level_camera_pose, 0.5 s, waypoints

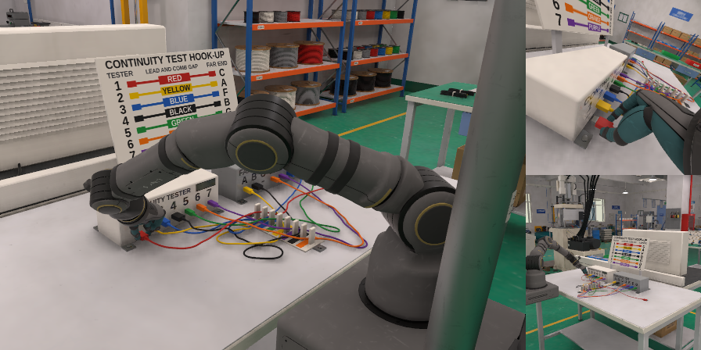R -236 486 862, -29 90 32, 71 -3 71, 6, tips 13 26 104, 13 51 106, 6 37 53. Base. Camera 525, 1 37 93, 100 -3 0
R441622465471590532571497571006t500500500i500500500m500500500 B500500500

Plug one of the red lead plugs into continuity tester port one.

R440621466464586536565495576000t501508498i501491497
